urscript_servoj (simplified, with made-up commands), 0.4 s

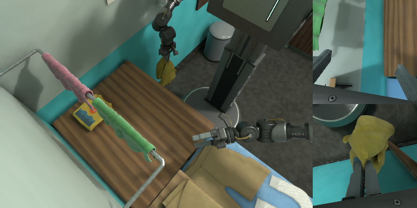R joints -29 33 -3 110 -65 -58 -9, 172 -354 797, 0 3 -100, 100 1 0, 4. L joints 39 44 -93 100 32 -10 -39, 553 145 1004, 76 -61 -21, -17 12 -98, 110. Torso joints 930. Base. Camera 854 218 1882, -32 -33 -89, -68 73 -2
right: servoj([-0.4982, 0.5720, -0.0488, 1.9241, -1.1397, -1.0180, -0.1563])
right: rq_move(246)
left: servoj([0.6794, 0.7689, -1.6304, 1.7368, 0.5520, -0.1786, -0.6797])
left: rq_move(0)
set_torso([0.930])
set_base([0.000, 0.000, 0.0000])

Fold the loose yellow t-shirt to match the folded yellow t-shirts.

right: servoj([-0.4974, 0.5722, -0.0492, 1.9241, -1.1425, -1.0184, -0.1537])
right: rq_move(255)
